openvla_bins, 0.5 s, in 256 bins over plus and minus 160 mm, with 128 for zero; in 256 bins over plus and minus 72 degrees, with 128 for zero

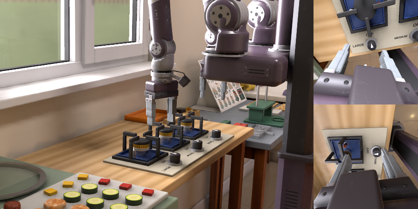R 216 -35 1922, -3 98 20, 94 9 -32, 70. L 15 47 1555, -1 98 21, 78 -12 62, 70. Base. Camera 514, 3 -98 -21

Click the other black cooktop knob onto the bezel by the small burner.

128 128 128 128 128 128 190 113 123 116 128 128 128 190 128 128 128
